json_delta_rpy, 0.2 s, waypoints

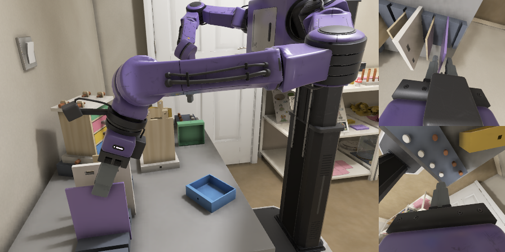R 365 -178 118, -8 -15 -98, 88 -48 0, 0. L 629 487 149, 42 -2 -91, -3 100 -3, 22. Base. Camera 520 936 428, -12 -92 -36, -99 14 -3

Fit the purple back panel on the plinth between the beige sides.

{"right": {"position": {"x": -0.1, "y": -0.1, "z": -0.1}}, "left": {"position": {"x": 3.8, "y": 0.0, "z": -6.8}, "rotation": {"roll": 0.1, "pitch": -0.1, "yaw": 0.0}}}
